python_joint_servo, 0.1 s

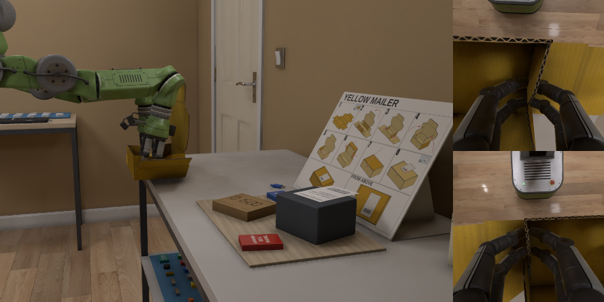R joints -12 8 66 17 54 -135 -26, 510 -95 825, -26 0 -97, 2 100 0, 2, tips 18 -11 146, 18 8 146, -18 10 146, -18 -8 146. L joints -10 -5 67 36 37 -114 -42, 547 116 804, 6 0 -100, -1 100 0, 0, tips 19 7 146, 18 -6 141, -18 -6 141, -18 7 141. Torso joints 686. Base. Camera 350 -1451 1123, 28 94 -18, 96 -28 0
right.servo_j([-0.204, 0.148, 1.152, 0.305, 0.939, -2.358, -0.459])
right.gripper.move(0.002)
right.move_thumb(0.018, -0.011, 0.146)
right.move_index(0.018, 0.008, 0.146)
right.move_middle(-0.018, 0.010, 0.146)
right.move_ring(-0.018, -0.008, 0.146)
left.servo_j([-0.182, -0.095, 1.163, 0.622, 0.642, -1.989, -0.729])
left.gripper.move(0.000)
left.move_thumb(0.019, 0.007, 0.146)
left.move_index(0.018, -0.006, 0.141)
left.move_middle(-0.018, -0.006, 0.141)
left.move_ring(-0.018, 0.007, 0.141)
torso.move(0.686)
base.move(0.000, 0.000, 0.000)

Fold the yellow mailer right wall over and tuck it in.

right.servo_j([-0.204, 0.118, 1.240, 0.284, 0.976, -2.409, -0.431])
right.gripper.move(0.030)
right.move_thumb(0.018, -0.028, 0.146)
right.move_index(0.018, 0.025, 0.146)
right.move_middle(-0.018, 0.024, 0.146)
right.move_ring(-0.018, -0.025, 0.146)
left.servo_j([-0.185, -0.141, 1.172, 0.669, 0.618, -1.953, -0.744])
left.move_thumb(0.019, -0.010, 0.137)
left.move_index(0.018, 0.011, 0.131)
left.move_middle(-0.018, 0.009, 0.132)
left.move_ring(-0.018, -0.009, 0.133)
